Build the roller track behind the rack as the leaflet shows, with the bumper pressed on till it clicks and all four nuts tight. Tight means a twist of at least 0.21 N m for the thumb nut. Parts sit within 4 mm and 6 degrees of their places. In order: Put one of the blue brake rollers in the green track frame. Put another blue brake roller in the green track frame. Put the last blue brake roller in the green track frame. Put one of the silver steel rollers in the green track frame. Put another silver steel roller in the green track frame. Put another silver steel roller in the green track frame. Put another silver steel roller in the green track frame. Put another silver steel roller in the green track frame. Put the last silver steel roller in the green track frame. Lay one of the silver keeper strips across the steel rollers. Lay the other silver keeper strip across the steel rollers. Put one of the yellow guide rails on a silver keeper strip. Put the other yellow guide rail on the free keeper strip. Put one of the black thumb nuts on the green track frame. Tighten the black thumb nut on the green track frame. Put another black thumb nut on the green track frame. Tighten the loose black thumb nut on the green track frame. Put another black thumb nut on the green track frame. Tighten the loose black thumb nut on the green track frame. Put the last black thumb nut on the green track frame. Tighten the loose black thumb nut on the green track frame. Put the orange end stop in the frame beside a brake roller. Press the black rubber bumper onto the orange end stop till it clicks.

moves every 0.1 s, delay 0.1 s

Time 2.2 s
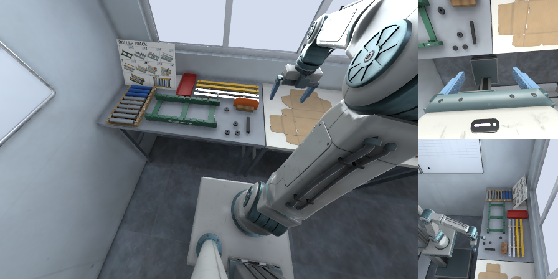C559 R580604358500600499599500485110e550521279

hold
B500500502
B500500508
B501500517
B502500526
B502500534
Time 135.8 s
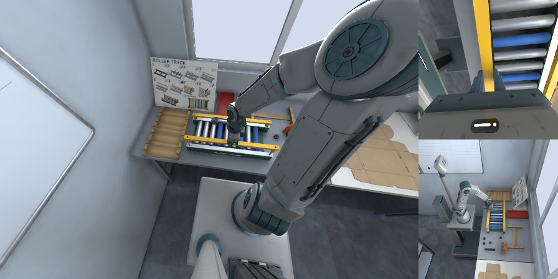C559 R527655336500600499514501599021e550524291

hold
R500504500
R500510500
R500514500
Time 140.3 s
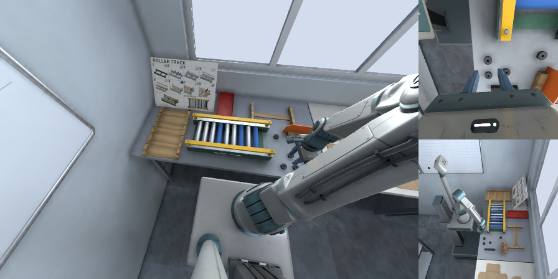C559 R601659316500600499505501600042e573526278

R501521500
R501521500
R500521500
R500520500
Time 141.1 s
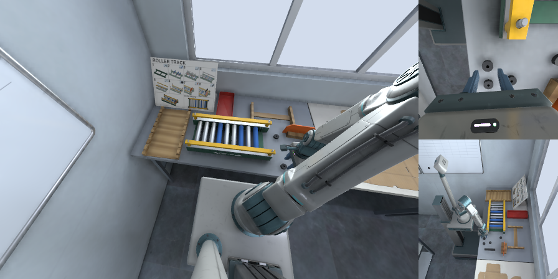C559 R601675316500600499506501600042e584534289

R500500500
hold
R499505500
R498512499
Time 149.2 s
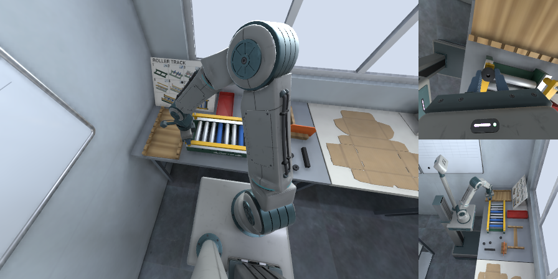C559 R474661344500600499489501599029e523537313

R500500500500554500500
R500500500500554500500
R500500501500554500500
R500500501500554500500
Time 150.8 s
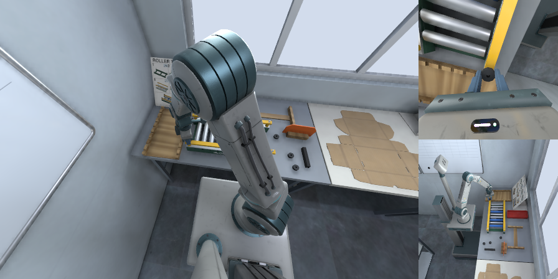C559 R474661344501600500522499402029e502535295

R500500500500551500514
R500500500500533500513
hold
R501500500
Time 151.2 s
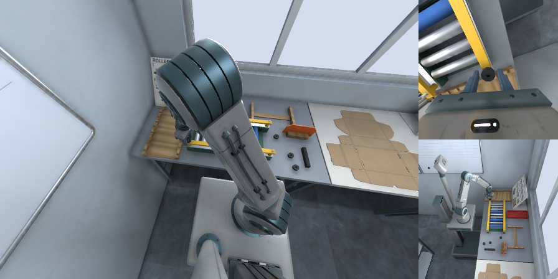C559 R474661345501600500456500410042e497536291

R501500500500496500500
R500500500500478500500
R500500500500458500500
R501500500500447500500
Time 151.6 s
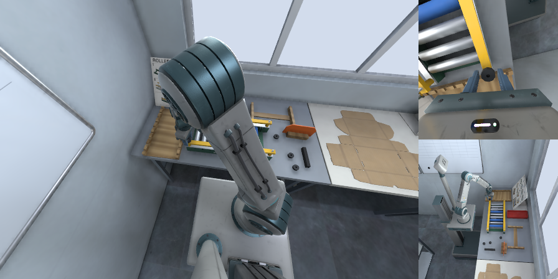C559 R474661344501600500475500403042e497536292

R501500500500445500500
R500499500500445500500
R500499500500445500500
R500500500500445500500
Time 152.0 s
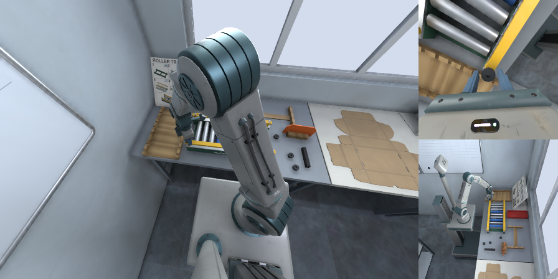C559 R474661344501600500543499410042e503535296

R500500500500445500500
R500500500500445500500
R500500500500445500500
R500500500500445500500
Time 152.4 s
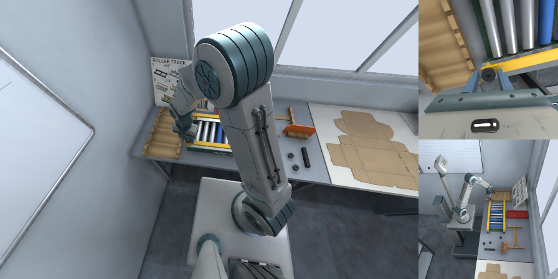C559 R474661344500600500597500478042e509534301

R500500500500445500500
R501500500500445500500
R501500500500445499500
R500500500500445499500
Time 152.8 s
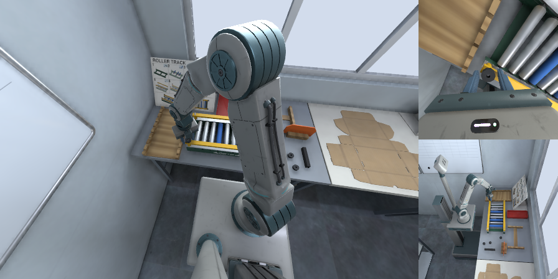C559 R474661345500600500584500554042e514534305

R500500500500445500500
R500500500500445500500
R501500500500445500500
R500500500500445500500
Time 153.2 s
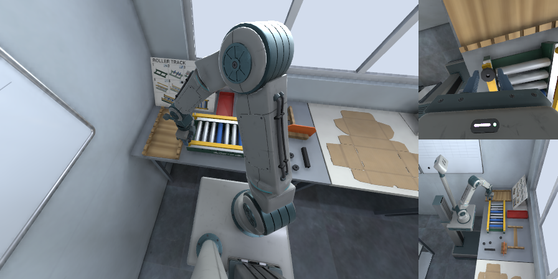C559 R473661344501600500519500598042e519536310

R500500500500446500500
R500500500500446500500
R500500500500445500500
R501500500500445500500
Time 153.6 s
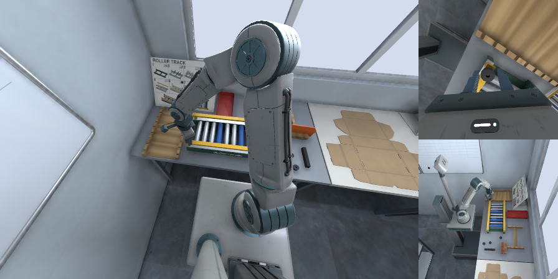C559 R474661345500600500444501583042e525537315

R501500500500445500500
R500500499500445500500
R500500500500445500500
R500500500500445500500
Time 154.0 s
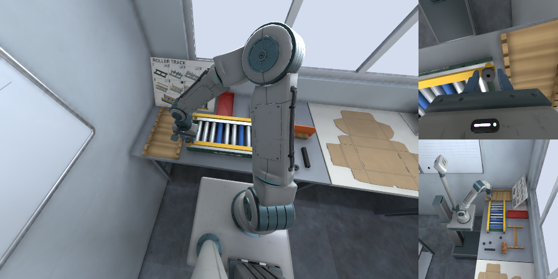C559 R474661344500600499404501527042e532541321

R500500500500449500500
R500500500500467500500
hold
hold
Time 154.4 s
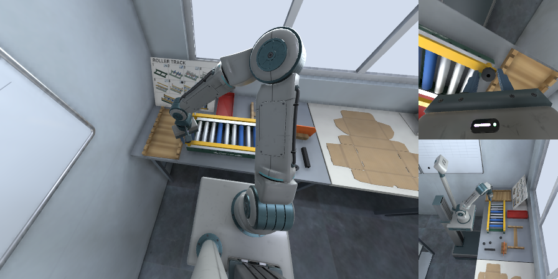C559 R474661344501600499408500461042e537545326

R500500499500500500460
R500500500500500500460
R500500500500500500460
hold
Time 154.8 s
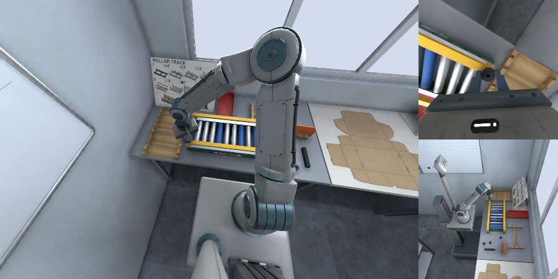C559 R474661344501600499409500459030e538545326

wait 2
R500500500500523500500
R500500500500545500500
R500500500500555500500
R500500500500555500500
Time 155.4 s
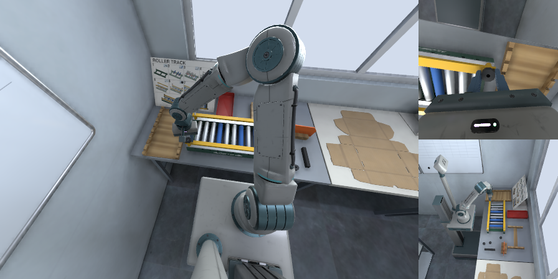C559 R474661345501600499401501489030e535543324

R500500500500555500500
R500500500500555500500
R500500500500555500500
R500500500500555500500
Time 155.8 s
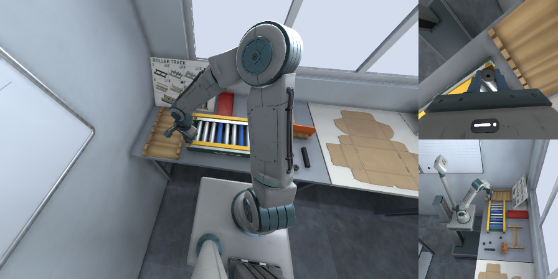C559 R474661344500600499429501571030e528539318

R500500500500555500500
R500500500500555500500
R500500500500555500500
R500500500500555500500
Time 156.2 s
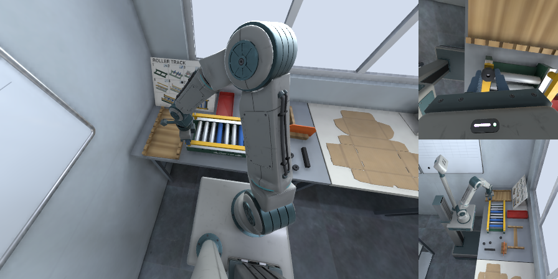C559 R474661344500600499501501600030e522536312

R500500500500555500500
R500500500500555500500
R500500501500555500500
R500500501500555500500
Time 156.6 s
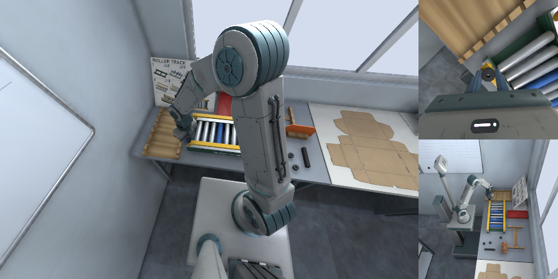C559 R474661344500600499565500576030e516535307

R500500501500555500500
R500500500500555500500
R500500500500555500500
R500500500500555500500
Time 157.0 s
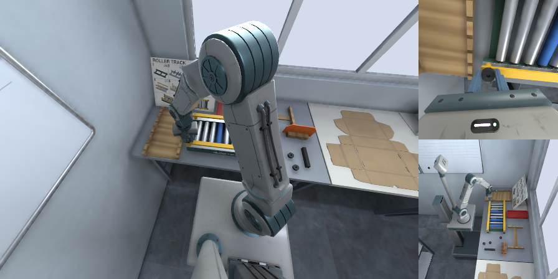C559 R474661344501600499600499496030e511534303

R500500500500555500500
R500500500500555500500
R500500500500555500500
R500500500500555500500
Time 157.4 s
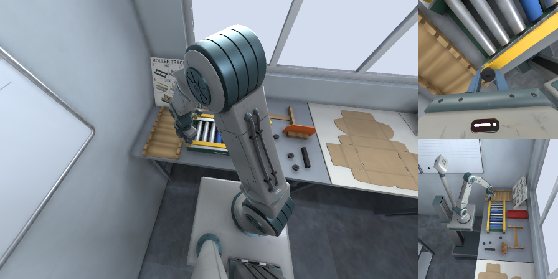C559 R474661344501600499567499426030e505534298

R500500500500554500500
R500500500500554500500
R500500500500555500500
R500500500500552500515
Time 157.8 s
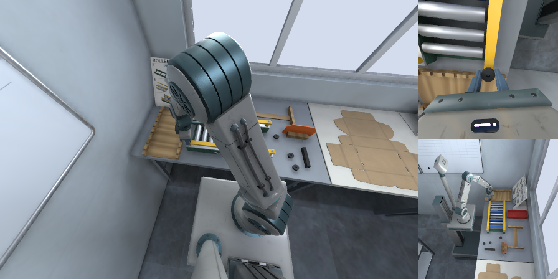C559 R474661344501600499494499400030e500535294

R500500500500533500512
R500500500500513500500
hold
R501500500500496500500
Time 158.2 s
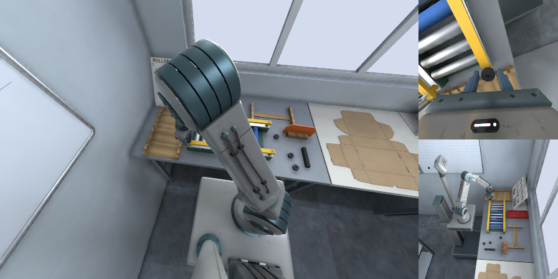C559 R474661344501600499456500410042e496536291

R501500500500477500500
R501500500500457500500
R500500500500447500500
R500500500500445500500
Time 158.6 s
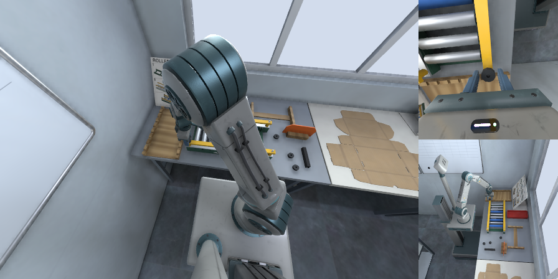C559 R474661344501600499485500401042e499536293

R500499500500445500500
R500499500500445500500
R500500500500445500500
R500500500500445500500
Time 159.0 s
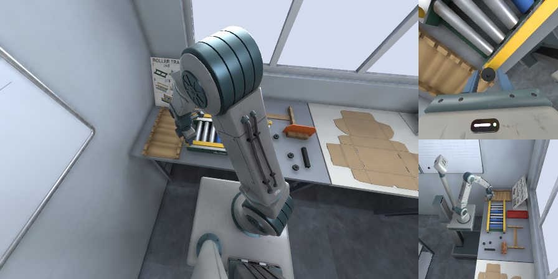C559 R474661344501600500568499427042e504535297

R500500500500445500500
R500500500500445500500
R501500500500445500500
R501500500499445500500
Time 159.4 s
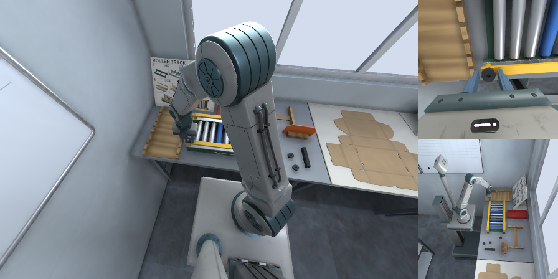C559 R474661344500600500600500498042e510534302

R500500500500445500500
R500500500500445500500
R500500499500445500500
R500500500500446500500
